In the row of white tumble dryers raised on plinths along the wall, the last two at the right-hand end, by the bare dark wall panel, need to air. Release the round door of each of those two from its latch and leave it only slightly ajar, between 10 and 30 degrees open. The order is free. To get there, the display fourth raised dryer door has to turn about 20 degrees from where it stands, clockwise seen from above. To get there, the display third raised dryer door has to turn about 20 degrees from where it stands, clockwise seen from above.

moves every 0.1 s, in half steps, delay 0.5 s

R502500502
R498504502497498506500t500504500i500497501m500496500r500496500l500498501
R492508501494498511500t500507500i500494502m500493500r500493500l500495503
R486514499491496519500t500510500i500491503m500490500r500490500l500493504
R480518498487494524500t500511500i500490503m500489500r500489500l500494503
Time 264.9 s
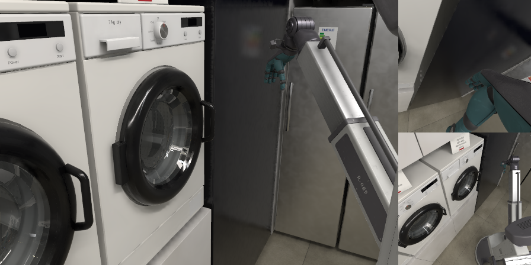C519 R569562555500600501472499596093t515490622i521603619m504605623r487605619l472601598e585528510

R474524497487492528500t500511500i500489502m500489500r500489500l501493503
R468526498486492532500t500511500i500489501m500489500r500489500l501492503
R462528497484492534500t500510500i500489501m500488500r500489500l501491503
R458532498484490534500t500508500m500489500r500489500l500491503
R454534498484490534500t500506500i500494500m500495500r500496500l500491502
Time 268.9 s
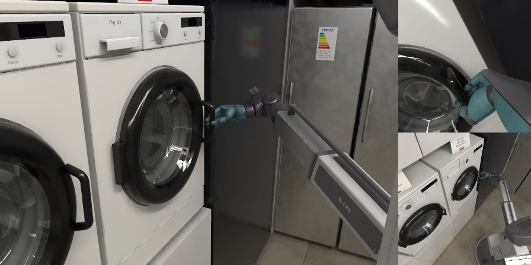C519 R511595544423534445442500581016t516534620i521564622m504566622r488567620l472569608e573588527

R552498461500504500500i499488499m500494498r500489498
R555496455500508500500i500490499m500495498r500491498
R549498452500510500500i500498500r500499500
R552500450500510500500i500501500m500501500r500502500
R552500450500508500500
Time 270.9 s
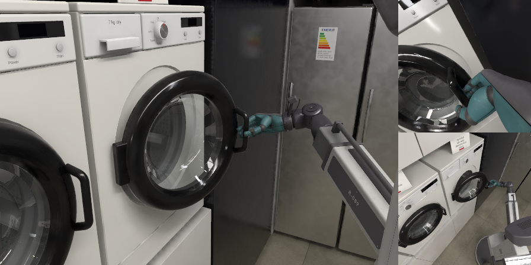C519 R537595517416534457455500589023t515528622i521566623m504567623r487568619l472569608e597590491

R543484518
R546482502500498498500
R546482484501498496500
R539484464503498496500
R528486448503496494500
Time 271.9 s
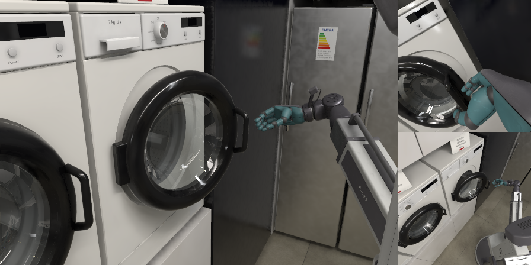C519 R554588516418537457454500589044t514518622i521577623m504577623r487578619l472579607e610584492

R428488424502490488500
R424490427502492488500
R421490431502492488500
R417490432502492490500
R415492434502494490500
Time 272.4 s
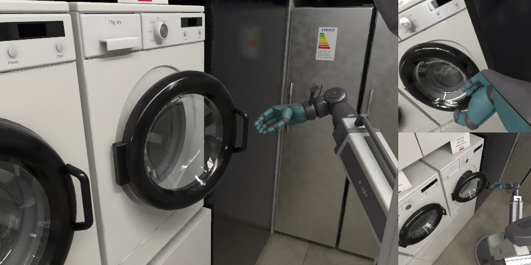C519 R548584495425546453448502585044t514518622i521577623m504577623r487578619l472579607e606577476

R414494436503496492500
R416494438503498494500
R416496438505500495500
R414498438505500495500
R412498437505500497500
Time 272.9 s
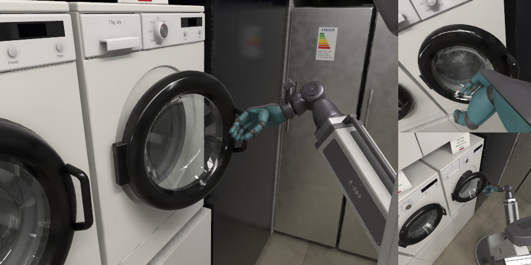C519 R526582474434555449442507581044t514518622i521577623m504577623r487578619l472579607e587571462

R413498440504500499500
R413500440506502499500
R413502440506502499500
R411502439506502499500
R411500441504502499500
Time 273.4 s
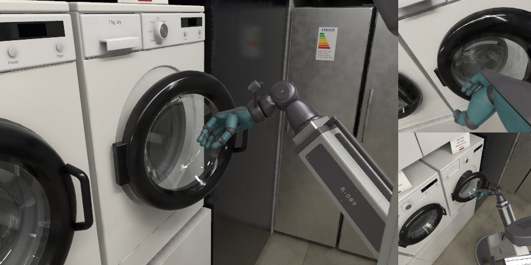C519 R505581458439561450441507581044t515518622i521577623m504577623r487578619l472579607e567567447

R411500441504500499500
R413502441506500499500
R415502444506500499500
R418502446504500499500
R425502452503500496500
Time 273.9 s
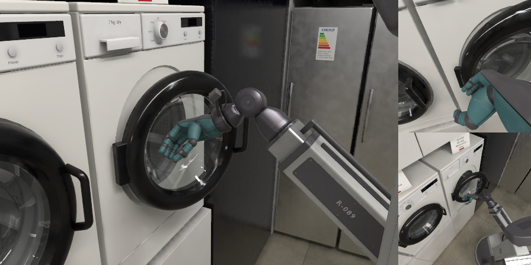C519 R481581440440565454442504582044t515518622i521577623m504577623r487578619l472579607e547566431

R435502458502500498500
R449500468502500498500
R464500477502498498500
R479500490
R494500499
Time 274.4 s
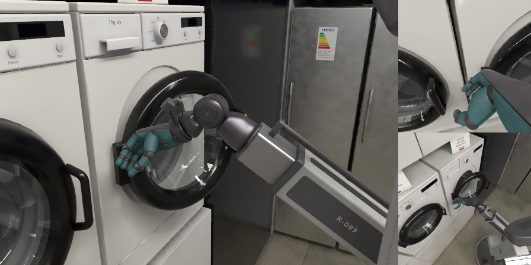C519 R456582421441569458442501582044t515518622i521577623m504577623r487578619l472579607e525564417

hold
hold
hold
hold
R503498505
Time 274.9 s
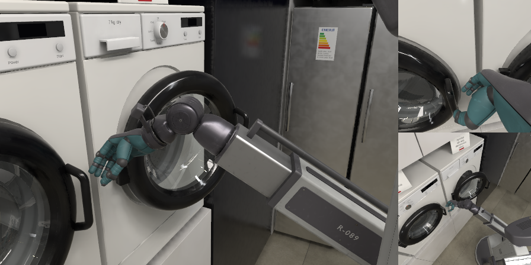C519 R445583414443571459442500581044t515518622i521577623m504577623r487578619l472579607e513563410

R503496505
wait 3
R491510496t500505500i500497500m500497500r500497500l500497501
R481522491t500506500i500493500m500493500r500493500l500493501
R476528487t500506500i500490500m500490500r500490500l500490501
R476530486t500505500i500495500m500495500r500495500l500495500
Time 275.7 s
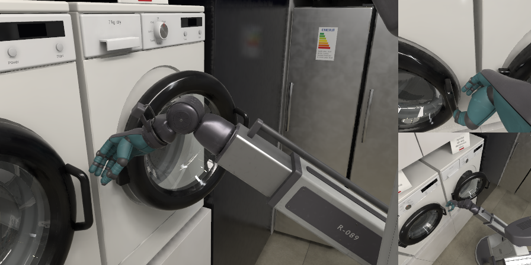C519 R445582414443571459442500581044t515518622i521577623m504577623r487578619l472579607e513563410

R480526486t500505500i500496500m500495500r500495500l500497500
R484522487t501504499i500498500m500499500r500498500l500498500
R487518492t502516495i500490498m500495499
R493512493t500501500i500499500m500500501
R501508494500502500500t501510497i500494499m500497499
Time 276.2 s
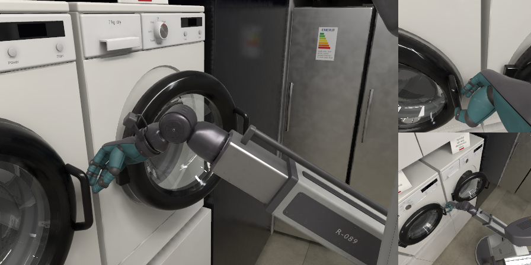C519 R440587412443571459442500581030t515524622i521569623m504570623r487570619l472571608e510566408

R507504493500504500500t499493502i500504501m500501500
R514502490500504500500t499495501
R521500486500504500500t499493502i500503500
R530498479500504500500
R538498472498506500500m500493498
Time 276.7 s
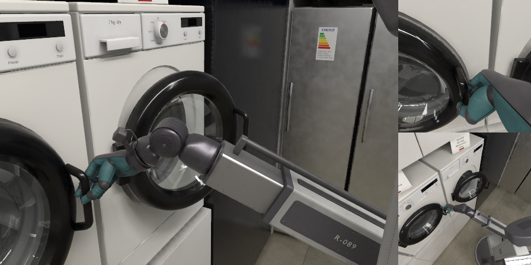C519 R437592408443571459442500581016t516533621i521563622m504566623r487567619l472569608e506571405

R549498464498508500500i499489499m500487498
R553496457500512500500i499491499m500489498
R551498456500514500500i500499500m500498500
R549498452500514500500m500502500
R550496450500512500500i500502501
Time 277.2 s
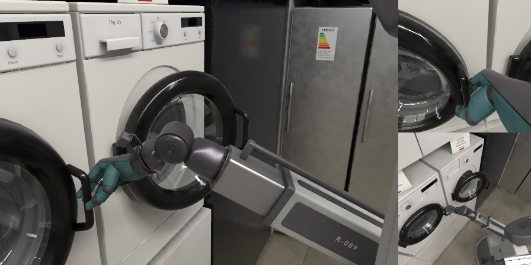C519 R440593404441571462445499584033t515529622i522576624m504577625r487567619l472569608e510572400

R547496452498512500500
R540496459498510500500
R533496465500508500500
R523496476
R515498484500502498500
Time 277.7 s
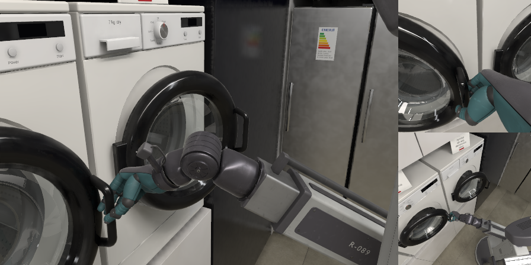C519 R454592391437571469455499589022t515528622i521565623m504566623r487567619l472569608e521573386

R507498493
hold
hold
hold
R507494507t500498500i500503500m500503501r500503500l500503500
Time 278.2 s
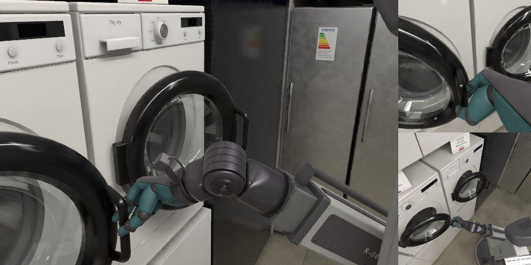C519 R462592382434570473462499592024t515528622i521567623m504567623r487567619l472569608e530573375

R511490508t500494500i500506500m500506501r500506500l501506500
R518480511t500491500i500510500m500510500r500509500l501509499
R528470513t500489500i500511500m500511500r500511500l500511498
R534466514t500489500i500512499m500510500r500510500l500509498
R534464516i500507499l500507499
R533456520
